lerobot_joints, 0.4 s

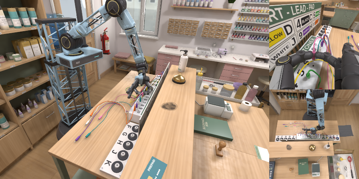R joints -11 52 13 111 -99 72 -111, 760 18 124, 52 -75 -40, -82 -57 0, 4, tips 0 -15 158, 30 103 173, 0 12 160, -30 95 176. Torso joints 593. Camera 1168 -727 682, -46 72 -52, 83 56 4
{"j1.pos": -11.4, "j2.pos": 52.2, "j3.pos": 13.2, "j4.pos": 110.8, "j5.pos": -99.3, "j6.pos": 72.5, "j7.pos": -110.6, "grip.pos": 2, "thumb_x.pos": 0.0, "thumb_y.pos": -15.0, "thumb_z.pos": 157.9, "index_x.pos": 30.3, "index_y.pos": 103.3, "index_z.pos": 173.2, "middle_x.pos": 0.0, "middle_y.pos": 11.8, "middle_z.pos": 160.2, "ring_x.pos": -30.3, "ring_y.pos": 95.0, "ring_z.pos": 176.1, "t1.pos": 592.6}

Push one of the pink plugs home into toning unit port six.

{"j1.pos": -11.4, "j2.pos": 52.2, "j3.pos": 13.2, "j4.pos": 110.8, "j5.pos": -99.4, "j6.pos": 72.5, "j7.pos": -110.6, "grip.pos": 0, "thumb_x.pos": 0.0, "thumb_y.pos": -7.3, "thumb_z.pos": 153.7, "index_x.pos": 30.3, "index_y.pos": 109.2, "index_z.pos": 170.1, "middle_x.pos": 0.0, "middle_y.pos": -1.1, "middle_z.pos": 152.9, "ring_x.pos": -30.3, "ring_y.pos": 95.1, "ring_z.pos": 176.0, "t1.pos": 592.6}
